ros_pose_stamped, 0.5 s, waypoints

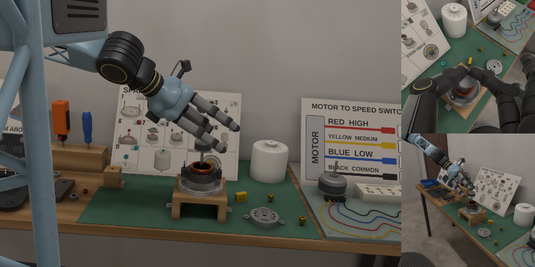R 556 -226 1021, 48 -61 -63, -76 -65 6, 2, tips 0 -14 175, 30 95 176, 0 11 178, -30 95 176. Base. Camera -286 -278 1285, 95 6 -32, 9 -99 6
pose: {position: {x: 0.5559, y: -0.2260, z: 1.0210}, orientation: {x: 0.826, y: -0.366, z: 0.378, w: 0.202}}
gripper: {position: 0.0018}
thumb: {thumb_x: 0.0000, thumb_y: -0.0139, thumb_z: 0.1754}
index: {index_x: 0.0303, index_y: 0.0954, index_z: 0.1764}
middle: {middle_x: 0.0000, middle_y: 0.0112, middle_z: 0.1779}
ring: {ring_x: -0.0303, ring_y: 0.0948, ring_z: 0.1761}
base: {forward: 0.0000, left: 0.0000, turn_left: 0.000}

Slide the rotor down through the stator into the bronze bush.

pose: {position: {x: 0.5560, y: -0.2257, z: 1.0140}, orientation: {x: 0.826, y: -0.366, z: 0.378, w: 0.202}}
gripper: {position: 0.0000}
thumb: {thumb_x: 0.0000, thumb_y: -0.0013, thumb_z: 0.1694}
index: {index_x: 0.0303, index_y: 0.0953, index_z: 0.1765}
middle: {middle_x: 0.0000, middle_y: -0.0090, middle_z: 0.1681}
ring: {ring_x: -0.0303, ring_y: 0.0945, ring_z: 0.1762}
